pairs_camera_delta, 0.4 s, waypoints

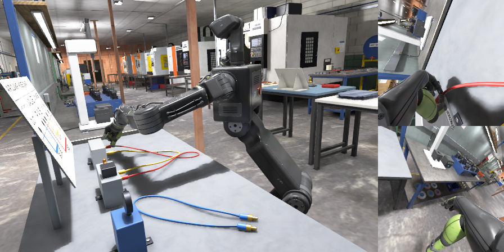R 182 -273 1663, 7 97 25, -89 -5 45, 96, tips 15 -12 123, 21 106 124, 4 106 125, -13 107 122, -28 104 102. L -384 104 1211, -37 93 5, 39 20 -90, 0, tips 18 -37 107, 19 -52 108, 7 -44 66, -10 -40 59, -21 -40 53. Base. Camera 420, -7 -97 -25

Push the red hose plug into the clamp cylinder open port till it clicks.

R: position x=-1 y=+0 z=-1 rotation rx=+0.0 ry=+0.0 rz=-0.1 thumb thumb_x=+0 thumb_y=+0 thumb_z=+0 index index_x=+0 index_y=+0 index_z=+0 middle middle_x=+0 middle_y=+0 middle_z=+0 ring ring_x=+0 ring_y=+0 ring_z=+0 | L: position x=-9 y=+2 z=-6 rotation rx=-0.2 ry=-0.4 rz=+0.2 thumb thumb_x=+3 thumb_y=-23 thumb_z=-16 index index_x=+5 index_y=+21 index_z=-18 middle middle_x=+0 middle_y=-1 middle_z=-3 ring ring_x=-1 ring_y=-2 ring_z=-2 little little_x=+0 little_y=-2 little_z=-2 | base forward=+0 left=+0 turn_left=+0.0
